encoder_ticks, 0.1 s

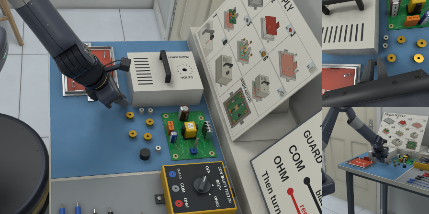R joints 20 39 96 53 35 85, 567 -79 28, 49 31 -82, 53 -85 0, 11. Torso joints 460. Base. Camera 654 -847 886, 1 67 -74, 98 12 13
2279,2487,3136,2653,2442,3020,11,460,0,0,2048

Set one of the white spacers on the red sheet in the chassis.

2256,2432,3191,2648,2414,3066,0,460,0,0,2048
